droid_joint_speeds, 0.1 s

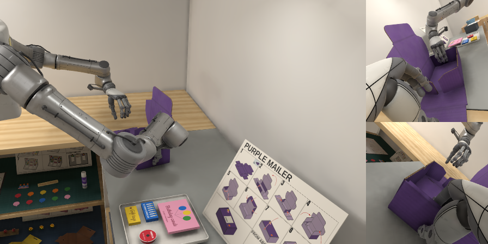R joints 39 37 -50 86 94 -57 -62, 595 -103 28, 0 18 -98, -6 98 18, 3, tips 17 41 133, 22 61 136, 6 60 135, -12 58 131. L joints 34 56 -43 81 127 -56 -70, 596 267 88, -6 -43 -90, -32 86 -39, 49, tips 13 -19 134, 25 -84 135, 6 -83 136, -11 -84 131. Torso joints 833. Base. Camera 4 -1250 817, 49 76 -43, 85 -52 3

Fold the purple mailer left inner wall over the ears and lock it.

[-0.15, -0.05, 0.30, -0.22, 0.46, -0.10, -0.54, 1.00, 0.000, 0.000, 0.000, 0.000, 0.000, 0.000, 0.000, 0.000, 0.000, 0.000, 0.000, 0.000, -0.26, -0.21, 0.42, -0.33, 0.28, -0.21, -0.72, 0.52, 0.000, 0.000, 0.000, 0.000, 0.000, 0.000, 0.000, 0.000, 0.000, 0.000, 0.000, 0.000, 0.001, 0.000, 0.000, 0.00]
